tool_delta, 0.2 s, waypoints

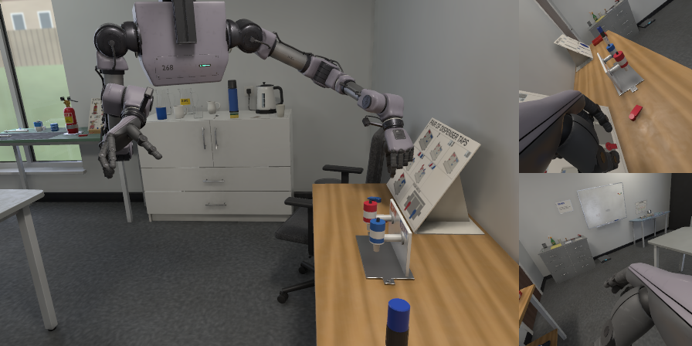R -310 236 892, 51 67 -54, -74 2 -67, 96, tips 15 -12 123, 26 105 124, 5 106 125, -16 106 122, -40 102 103. L 412 390 1191, 1 100 4, -1 -4 100, 16, tips 15 -24 124, 22 -67 125, 5 -44 74, -11 -40 65, -27 -38 59. Base. Camera 525, -1 30 95, 100 5 0

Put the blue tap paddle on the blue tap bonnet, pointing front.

R500500500 L490555538506493557499t500499500i500497500m500500499r500499501l500500499 B500500500
